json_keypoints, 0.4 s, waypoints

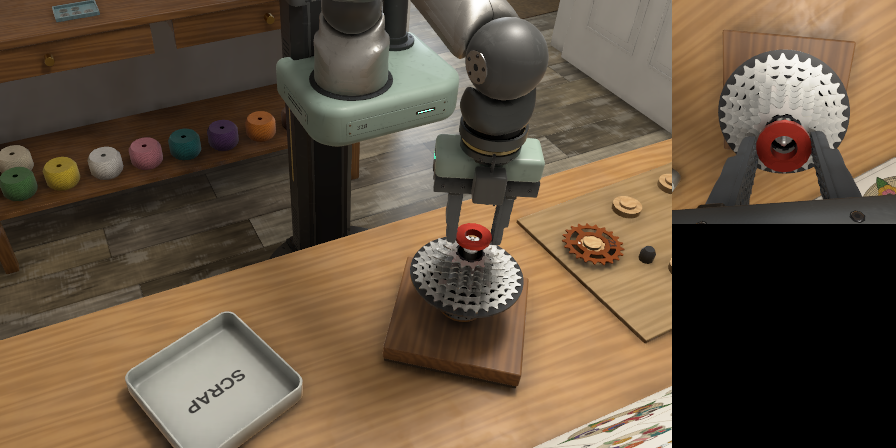R 645 -123 172, 0 0 -100, 48 88 0, 41. Base. Camera 1123 -512 711, -68 30 -66, 41 91 0
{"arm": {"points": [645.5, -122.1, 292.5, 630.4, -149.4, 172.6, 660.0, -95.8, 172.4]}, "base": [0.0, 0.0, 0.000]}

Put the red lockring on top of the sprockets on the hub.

{"arm": {"points": [645.7, -122.3, 272.7, 640.4, -132.1, 152.8, 650.7, -113.3, 152.7]}}
